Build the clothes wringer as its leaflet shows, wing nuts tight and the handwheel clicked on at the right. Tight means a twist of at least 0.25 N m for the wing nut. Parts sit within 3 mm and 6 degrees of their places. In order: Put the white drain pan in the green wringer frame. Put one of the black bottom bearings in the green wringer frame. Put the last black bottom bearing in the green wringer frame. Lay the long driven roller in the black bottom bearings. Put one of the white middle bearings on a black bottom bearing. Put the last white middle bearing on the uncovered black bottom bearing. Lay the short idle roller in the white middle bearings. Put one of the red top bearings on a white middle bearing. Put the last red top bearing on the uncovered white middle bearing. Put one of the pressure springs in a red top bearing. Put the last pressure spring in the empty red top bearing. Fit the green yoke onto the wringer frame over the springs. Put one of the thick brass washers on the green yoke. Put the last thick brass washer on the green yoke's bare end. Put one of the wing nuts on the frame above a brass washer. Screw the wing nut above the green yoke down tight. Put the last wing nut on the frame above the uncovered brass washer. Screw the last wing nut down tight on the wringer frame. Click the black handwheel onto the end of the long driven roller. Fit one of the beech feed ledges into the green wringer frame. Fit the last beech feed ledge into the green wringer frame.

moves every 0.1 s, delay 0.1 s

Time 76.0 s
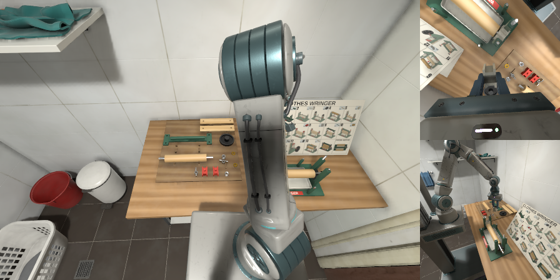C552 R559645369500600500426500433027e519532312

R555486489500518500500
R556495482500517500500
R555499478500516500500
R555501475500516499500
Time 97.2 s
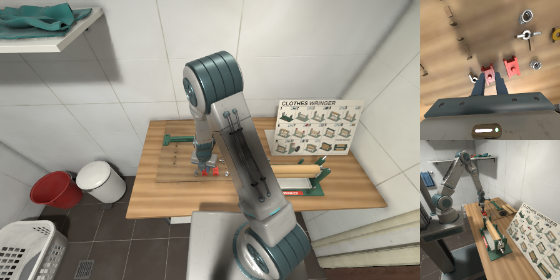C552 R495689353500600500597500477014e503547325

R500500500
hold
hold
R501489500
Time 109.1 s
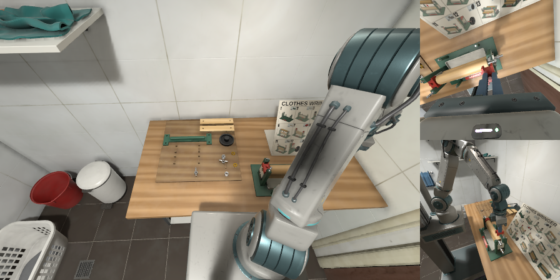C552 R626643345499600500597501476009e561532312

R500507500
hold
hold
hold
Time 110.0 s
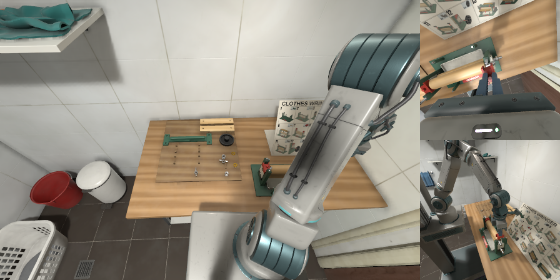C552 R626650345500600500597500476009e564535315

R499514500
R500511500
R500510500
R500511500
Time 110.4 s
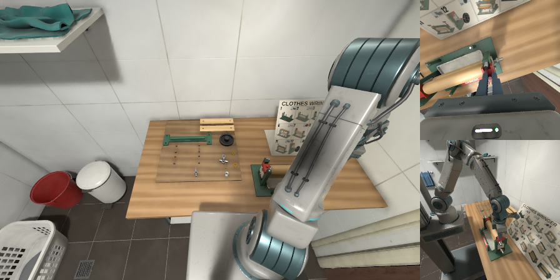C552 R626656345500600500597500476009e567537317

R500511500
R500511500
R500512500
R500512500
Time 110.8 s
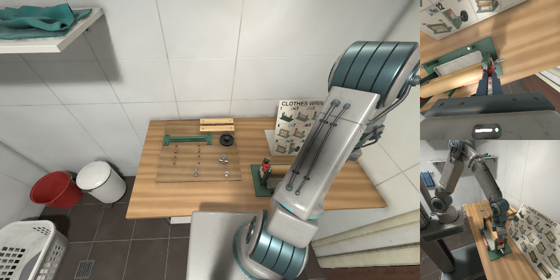C552 R626660345500600500597500476009e569539319

R500510500
R500508500
hold
hold
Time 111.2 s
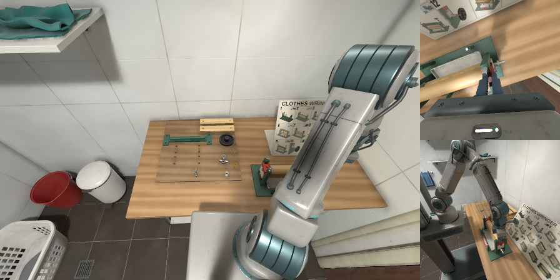C552 R626664345500600500597500476009e570541321

hold
R500500500500500500510
hold
hold
hold
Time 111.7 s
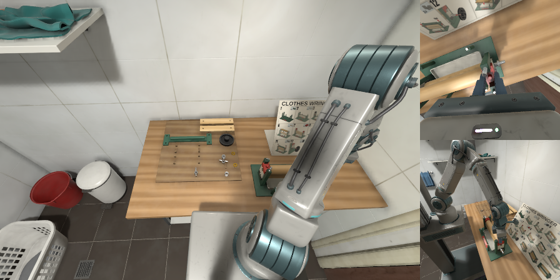C552 R626664345500600500597500476019e571541321

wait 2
R500490500
R500477500e488491494
R499461501
R494455503
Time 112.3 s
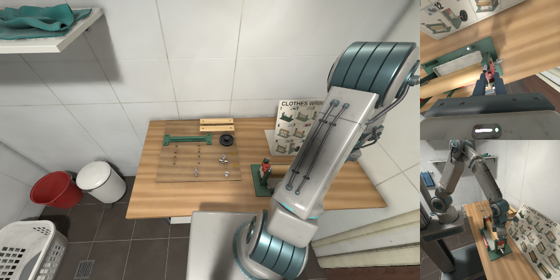C552 R626659345500600500597500475019e569540320

R478466511
R461484521500500500513
R450496528
R448498530
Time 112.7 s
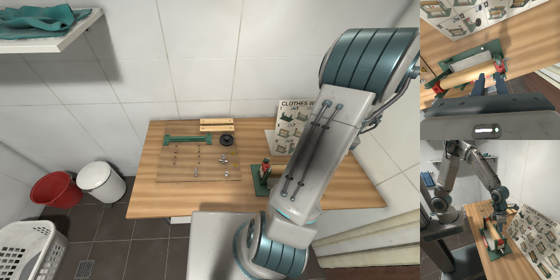C552 R616647351500600500597500475032e559533314

R449498528
R449498528
R449500527
R448501526500499501500
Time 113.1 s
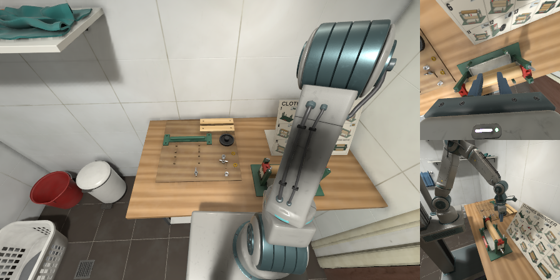C552 R595646362501600500597499475032e549531314

R447506524
R446510521e475503506
R446516516
R447519512
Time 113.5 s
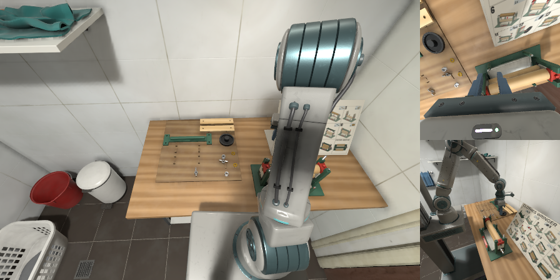C552 R574649371500600500597500476032e539531316

R448524508
R449527505
R449528504
R450529503
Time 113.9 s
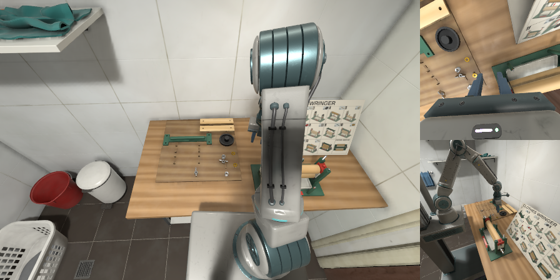C552 R554659374500600500597500476032e530534319

R450529503500499500500
R450529503
R452527504
R457525503
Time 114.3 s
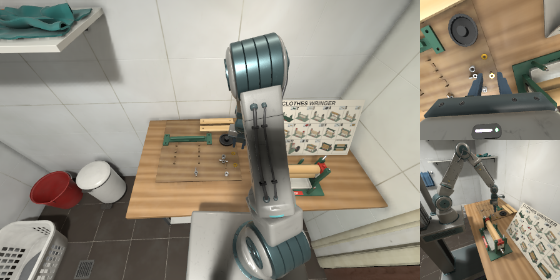C552 R534671375501600499597499477032e521540325

R464522502
R473519501
R484515501
R494512501e495508506
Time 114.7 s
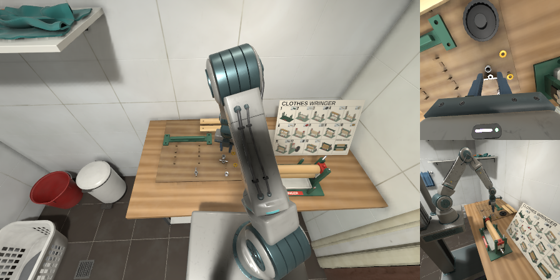C552 R520679376501600499597499477032e513546329

R500507501e498504504
Re499502502
hold
hold
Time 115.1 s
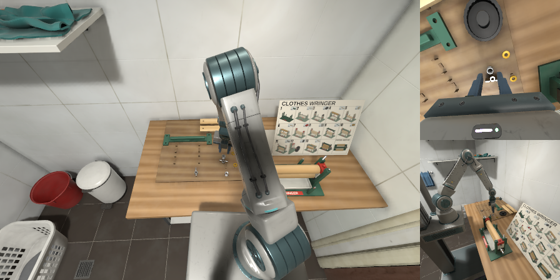C552 R520682376500600500597500477032e511548331

hold
R500509499501500501500
R500518498
R500526499
R500525500
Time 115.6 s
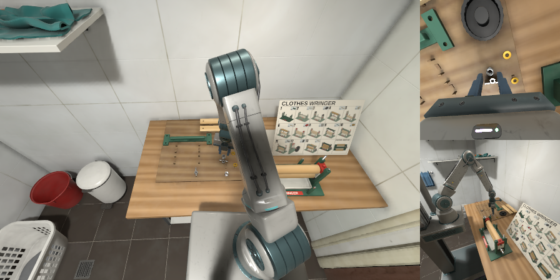C552 R520686376500600500597501477032e512550333

R500521500
R500514500
R500507500
hold
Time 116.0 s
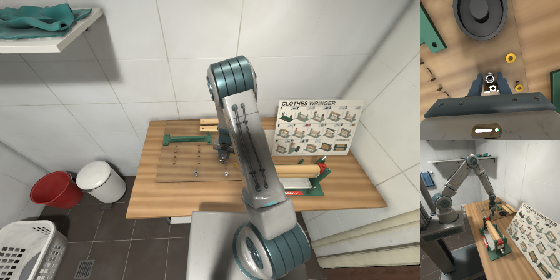C552 R520694376500600500597501477032e513555338

R500500500
R500500500500500500468
hold
hold
hold
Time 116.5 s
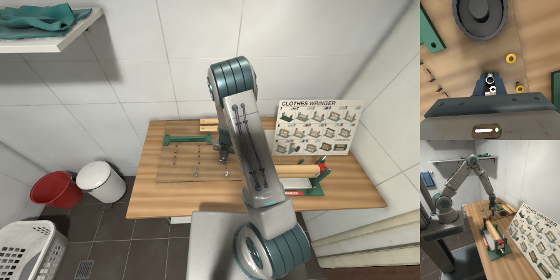C552 R520694376500600500597501477018e513556338

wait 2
R500489500
R501477499
R508465494501498500500
R517459487500497500500
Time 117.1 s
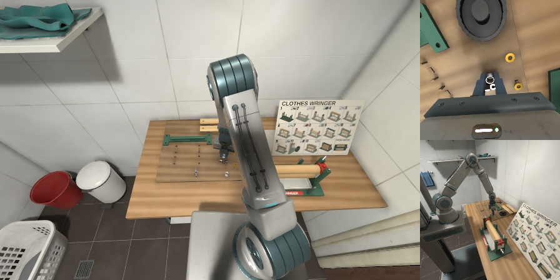C552 R520690376500600501597501477018e513553336

R526455482500495500500
R529455479499495500500
R531456478499495500500
R531456479499495499500
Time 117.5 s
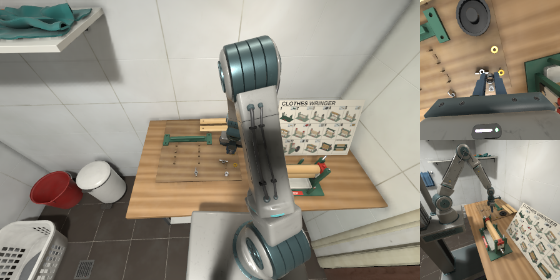C552 R528673370499600501599501483018e519539324

R531456479499495499500
R530456478499495499500
R532459476499494500500
R535463475500494500500
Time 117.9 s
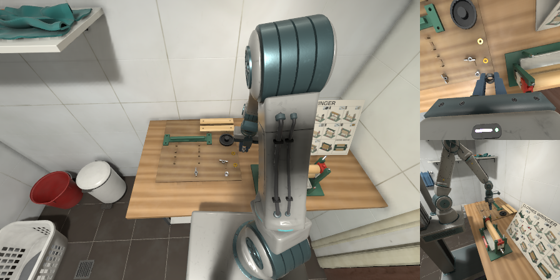C552 R540656361500600501599500490018e528528307

R541474472500494500500
R543487470499494499500
R539505473499495499500
R531519479499496499500
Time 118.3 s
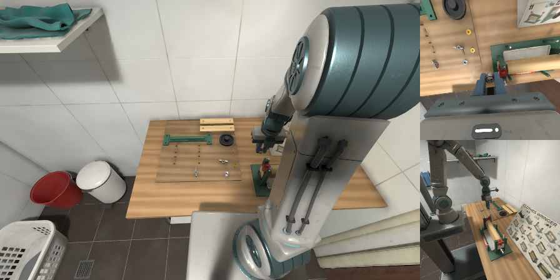C552 R556644350499600501600501498018e537522292

R517528488e499507524
R507529496
R501524500
R500516500
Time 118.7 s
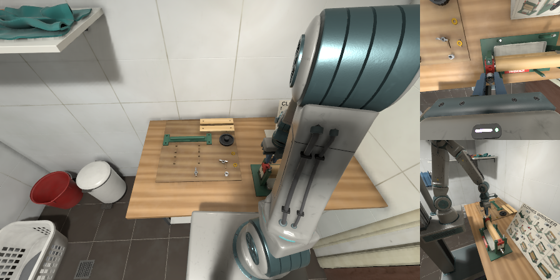C552 R564654344500600499600500502018e537524299

R500507500
hold
R500500500
hold
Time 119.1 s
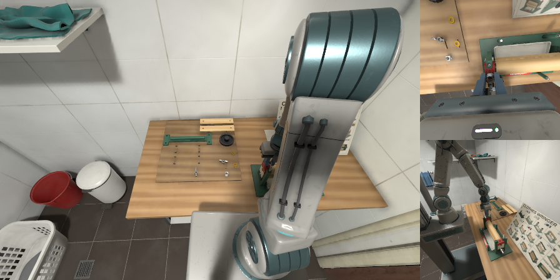C552 R564658344500600500600500502018e538525303

hold
R500505501
R500510501
R500511501
R499509501
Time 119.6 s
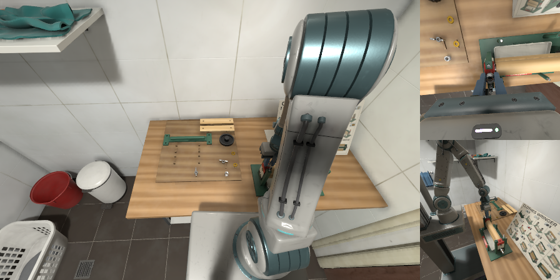C552 R564660344500600500600500502018e538526306

R500507500
R500507500
hold
hold
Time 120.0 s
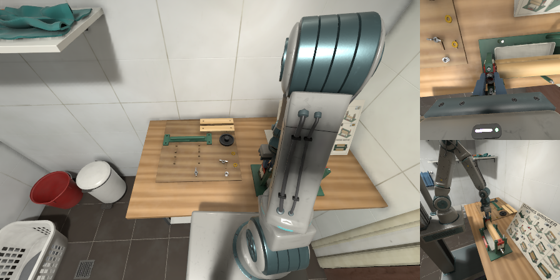C552 R564663345500600500600500502018e539528309

R500500500
hold
hold
R500500500500500500510
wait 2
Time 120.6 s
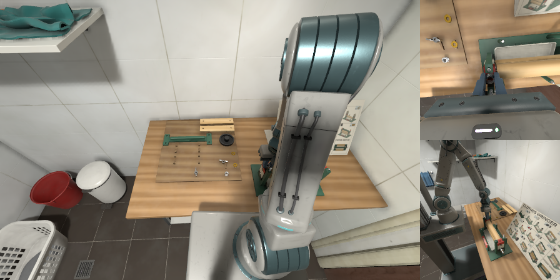C552 R564664345500600500600500502019e539528309

hold
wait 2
R500490500
R500478500
R499463500
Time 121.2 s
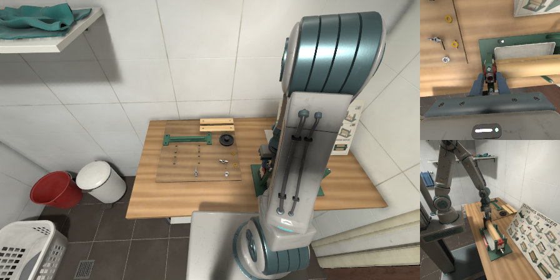C552 R564661344500600500600500502028e538528308

R494457500500502500504
R478468503500508500500
R460487506500515500500
R451504508500519501500
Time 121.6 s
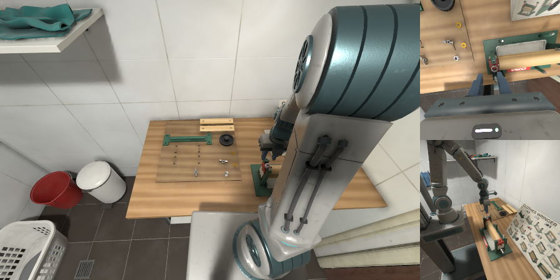C552 R558648346500600500600500495032e537522294

R452513507500519501500
R457522506500519501500
R460530506500520500500
R464538506500520500500
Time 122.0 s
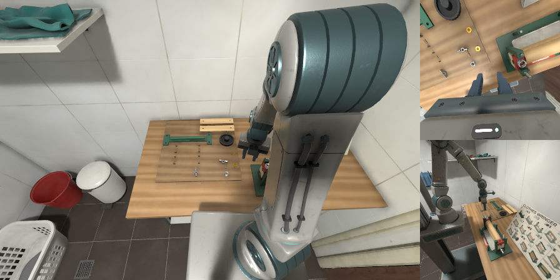C552 R540654348500600500595500469032e530523296

R468542505500519500500
R472543504500518501500
R475540504500516501500e478524535
R480534503500513501500
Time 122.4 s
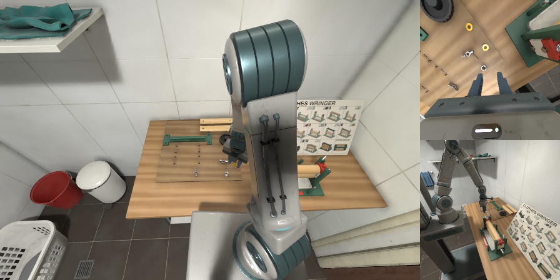C552 R528670350500600500584500445032e519531310

R485528502501510500500
R492520501
R497513501
R499506500500500501500
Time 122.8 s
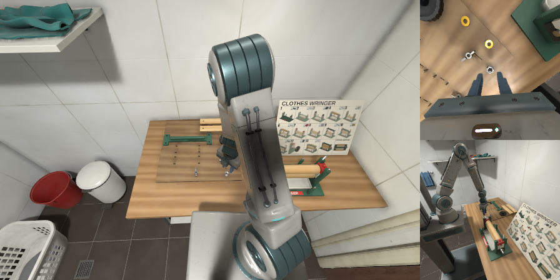C552 R522681351501600500577500436032e514539320

R500502500
hold
hold
hold
R500509499
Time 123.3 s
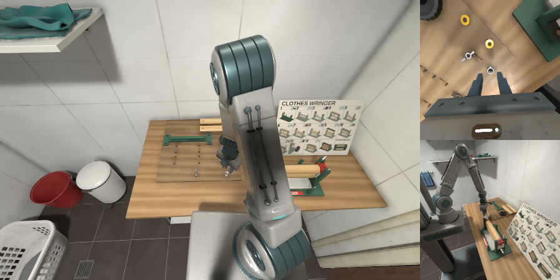C552 R522682351500600500577500436032e515540322

R500519498
R500526499
R500525500501501500500
R500520500
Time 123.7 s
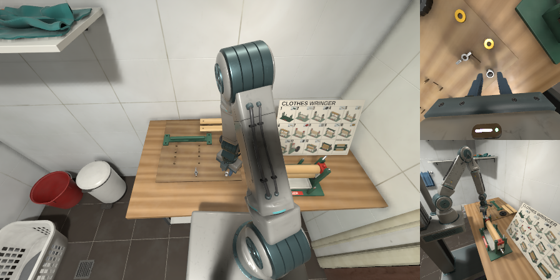C552 R522689350500600500577500436032e517544328

R500514500
R500507500
hold
R500500500
